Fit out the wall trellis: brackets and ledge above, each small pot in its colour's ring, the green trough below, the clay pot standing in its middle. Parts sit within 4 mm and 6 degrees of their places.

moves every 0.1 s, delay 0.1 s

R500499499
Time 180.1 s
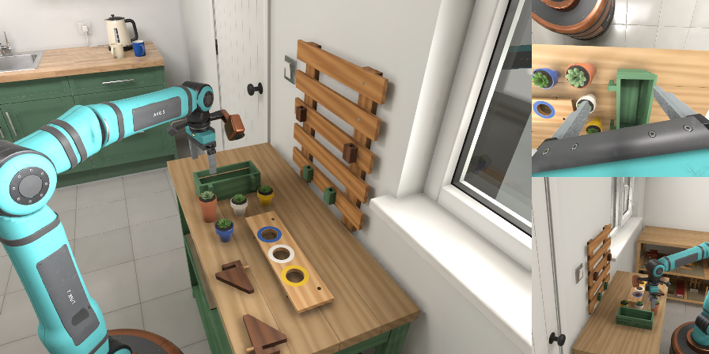C532 R449653512500600500440500580110

B498504500
B491515500
B483529500
B476541500
B472548500
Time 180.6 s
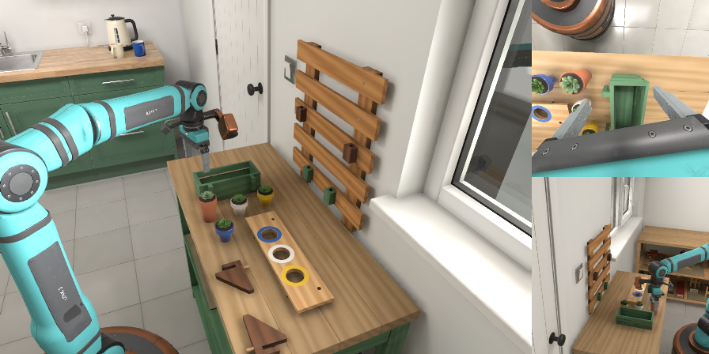C532 R441653515500600500440500580110

B472549500
B474545500
B480535500
B487521500
hold
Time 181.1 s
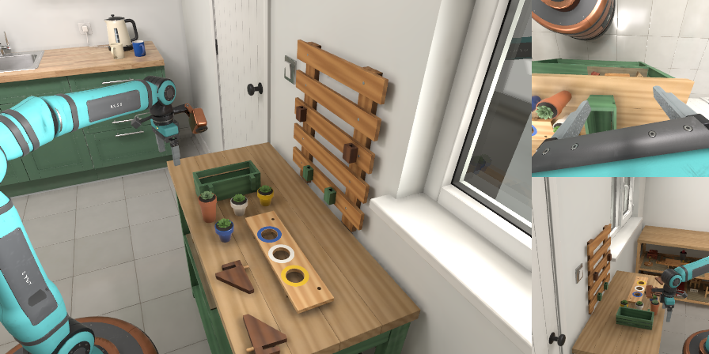C532 R418653525500600500440500580110

hold
hold
hold
hold
hold
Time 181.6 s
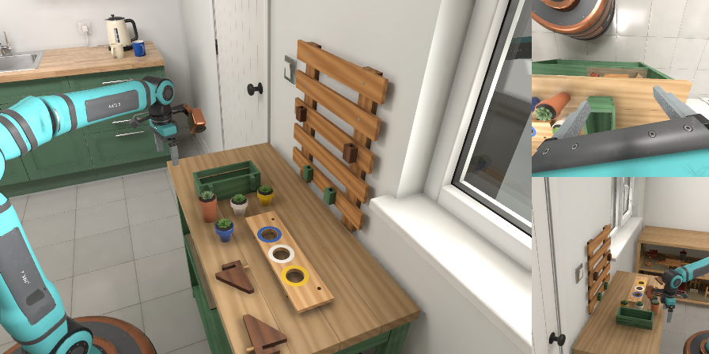C532 R417653525500600500440500580110

hold
R505500489
R512502477500501500500
R522503461500504502500
R530504448500509504500
R536504441501515506500
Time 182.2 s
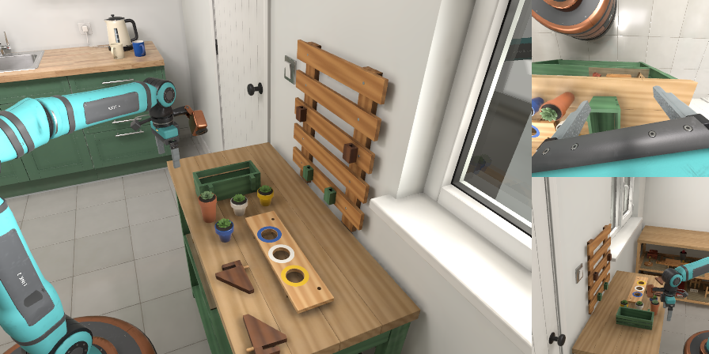C532 R419654521500600500441500580110

R539503437502520507500
R540503436502523508500
R542503436503524508500
R543503436503524508500
R544504436503523508493
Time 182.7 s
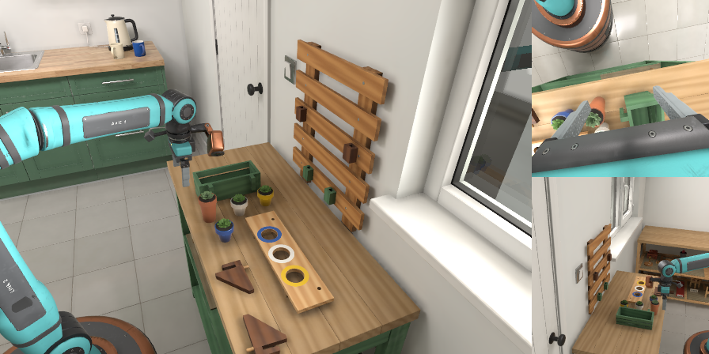C532 R434655498490599504462493592110

R545505436502523508500
R545506436502522509500
R545507437501521509500
R545509437500520510500
R545511437499519510500
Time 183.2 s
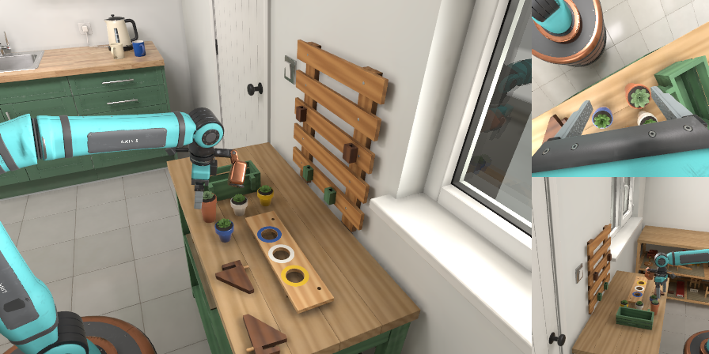C532 R451658474481597512492486599103

R545513437498519511500
R544516437497519512500
R543519437496519512500
R542523438496519513500
R540526439496520513500
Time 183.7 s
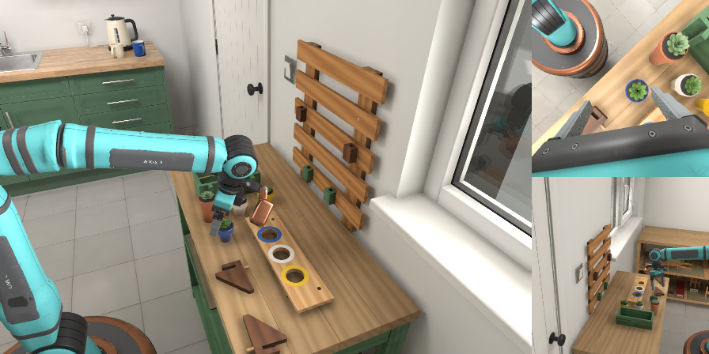C532 R468663451470594517519489598103

R538530442496520512500
R534533446496520511500
R526535455497516509500
R518534466498511506500
R509526479
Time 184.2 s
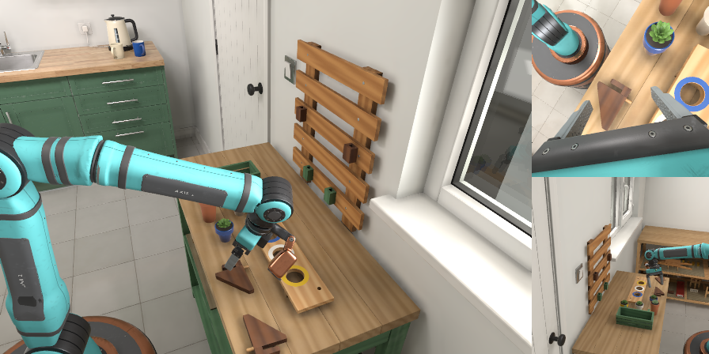C532 R482674430461589522544497590103

R503517489
R499509496499501500500
hold
R499501500
hold
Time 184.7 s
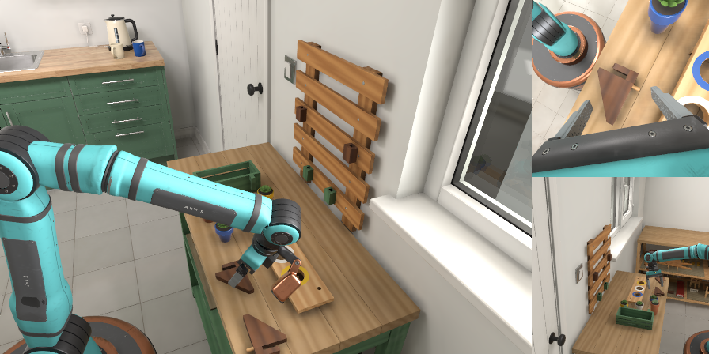C532 R485682424459588523549500587103

hold
hold
hold
R498498500
R498497500
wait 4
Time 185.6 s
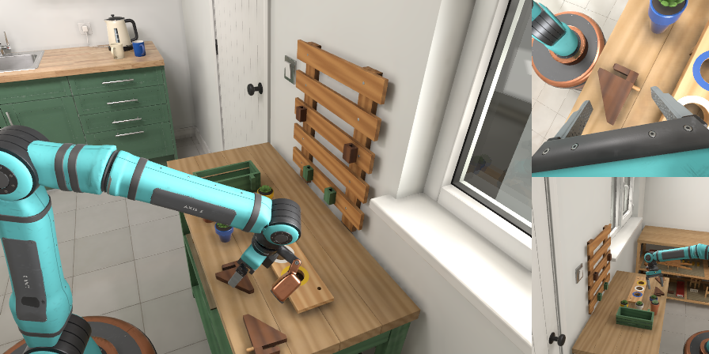C532 R485681424459588523549500587103

R496505502
R493511504
R491516506
R490518506
R492514505
R494510503
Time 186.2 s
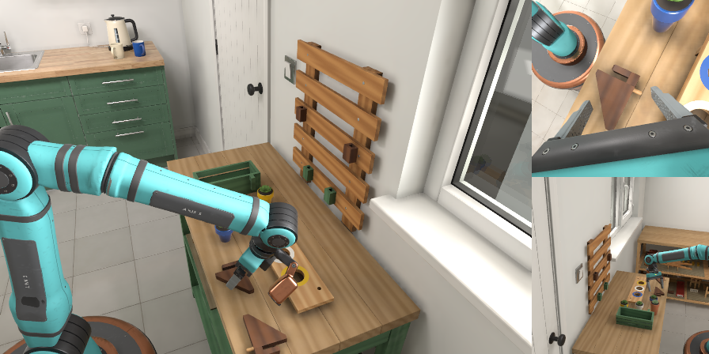C532 R483686426459588523549500587103

hold
hold
hold
R498499501500500500460
R498499500500500500460
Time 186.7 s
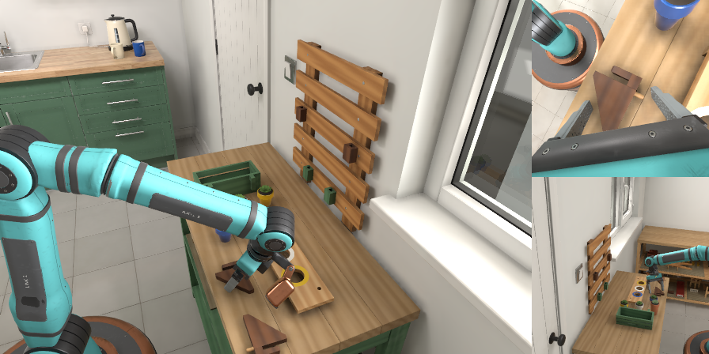C532 R482688426459588523549500587103

R498499500500500500460
R499499500500500500490
R499499500500500500490
R499499500500500500490
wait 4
R499490501
R500480501500501499500
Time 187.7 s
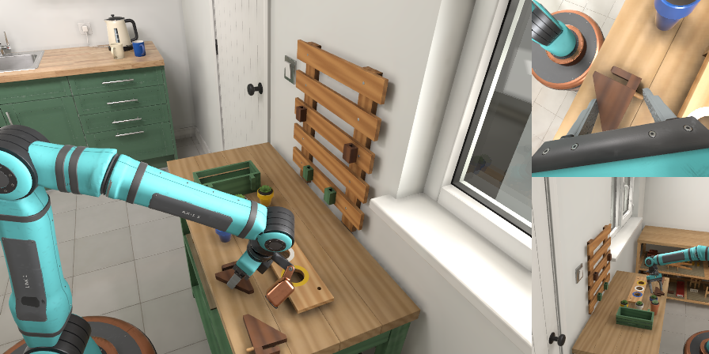C532 R481688426459588523549500587076

R505467505498504495500
R510458508496507491500
R515455512494510486500
R519455515493513483500
R522457517493515481500
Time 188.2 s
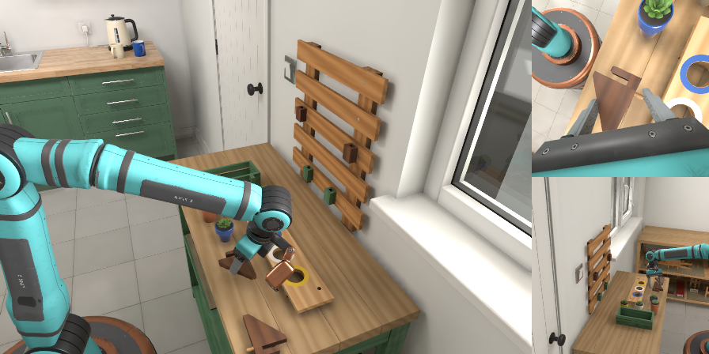C532 R485676429469593522555499583076

R524457519493515480500
R527457521493515480500
R529455522493515480500
R530455523493516480500
R531454523493516480500
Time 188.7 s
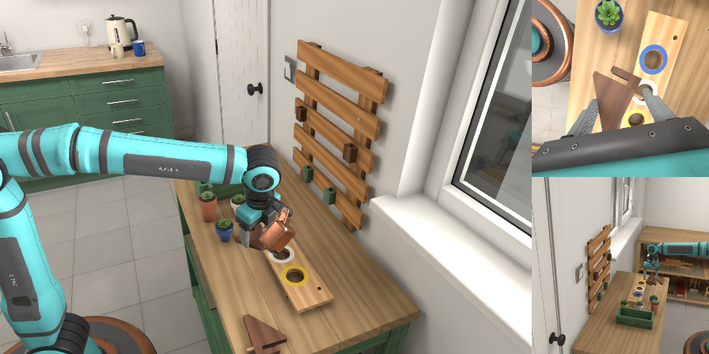C532 R495660436497599515569491572076

R532453524493516479500
R533453524493516479500
R533453524493515479500
R533454524493515480500
R533455524492515480500
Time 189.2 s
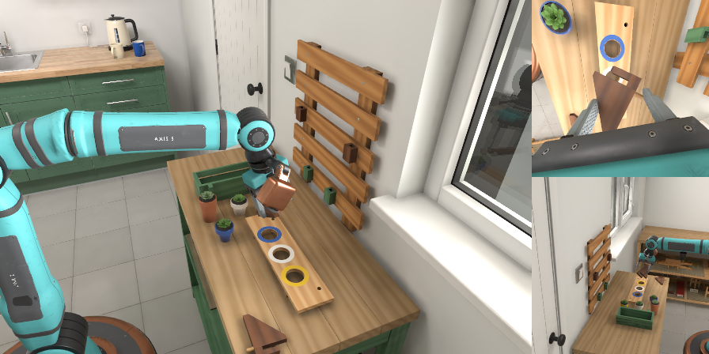C532 R508643445526597503579477557076

R533456523492516480500
R532457522492516480500
R531458522492516480500
R530460521492515480500
R529461521491515480500
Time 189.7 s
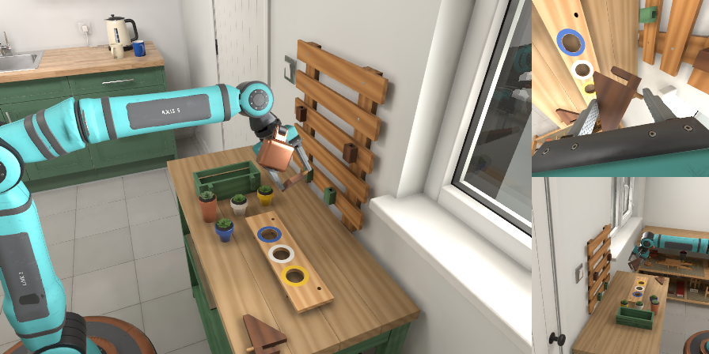C532 R520627454548587485582462544076

R528462520491515480500
R527464519491515480500
R527466518491516480500
R526468517491515480500
R525471516491516480500
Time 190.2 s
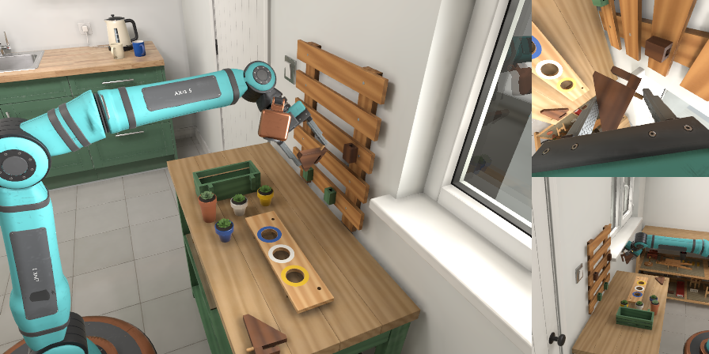C532 R531614461563569465578446533076

R524472516490515480500
R522475515490515480500
R521478514491515480500
R520483514491515480500
R520488514492514481500
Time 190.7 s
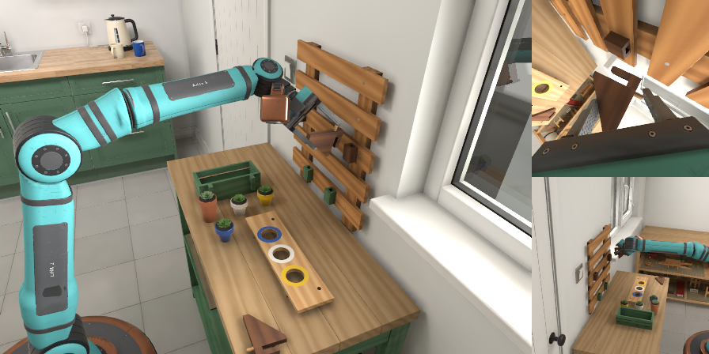C532 R541604467569547444568431525076

R521497513493512484500
R519504512495509488500
R515508508
R509507505498503496500
hold
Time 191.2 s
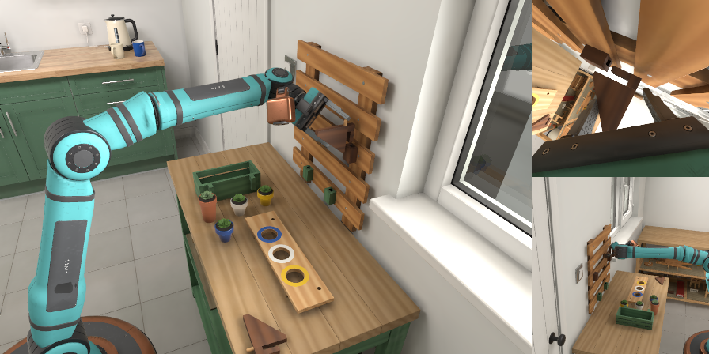C532 R548604472567530432558422522076

hold
R500500500
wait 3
R499499499
R501500500
R502502500
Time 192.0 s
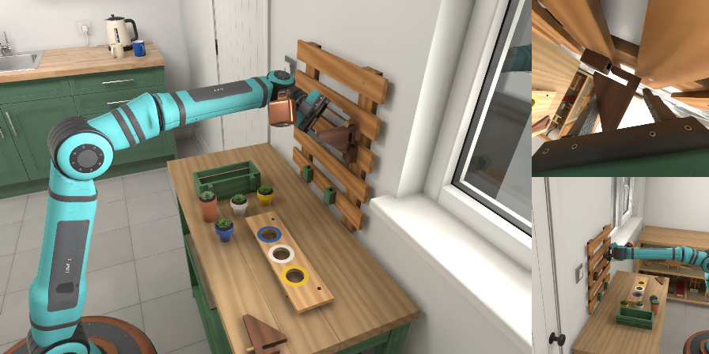C532 R549605472567529432557421522076

R502504500
R501505500
R500505499
R500505499
R500506499
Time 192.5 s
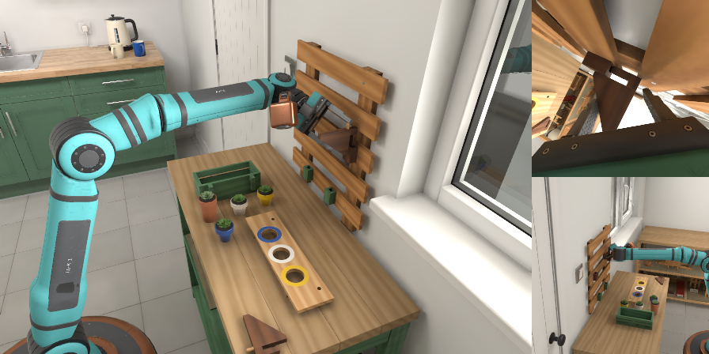C532 R550607472567529432557421523076

R499506500
R499506500501500500500
R499506500
R499506500
R499506499
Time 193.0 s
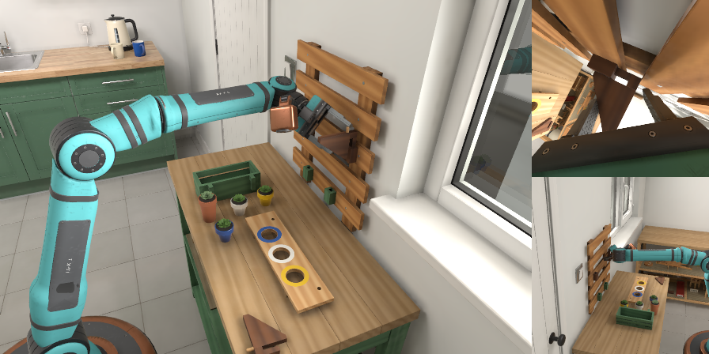C532 R550610472567530432558421522076

R499506499
R499506499
R499506500
R499506500
R499506500
